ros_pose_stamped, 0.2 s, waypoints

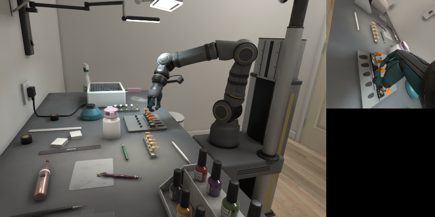R 398 -2 802, 1 1 -100, 72 70 2, 9, tips 14 24 90, 15 54 91, 6 37 56. Base. Camera 611 813 1093, -28 -91 -31, -96 28 4
pose: {position: {x: 0.3984, y: -0.0023, z: 0.8016}, orientation: {x: 0.388, y: 0.922, z: 0.007, w: 0.004}}
gripper: {position: 0.0088}
thumb: {thumb_x: 0.0144, thumb_y: 0.0245, thumb_z: 0.0902}
index: {index_x: 0.0146, index_y: 0.0542, index_z: 0.0911}
middle: {middle_x: 0.0056, middle_y: 0.0375, middle_z: 0.0556}
base: {forward: 0.0000, left: 0.0000, turn_left: 0.000}

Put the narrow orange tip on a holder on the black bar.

pose: {position: {x: 0.4009, y: -0.0052, z: 0.8015}, orientation: {x: 0.432, y: 0.902, z: 0.007, w: 0.004}}
gripper: {position: 0.0000}
thumb: {thumb_x: 0.0144, thumb_y: 0.0274, thumb_z: 0.0891}
index: {index_x: 0.0146, index_y: 0.0515, index_z: 0.0900}
base: {forward: 0.0001, left: -0.0001, turn_left: 0.000}
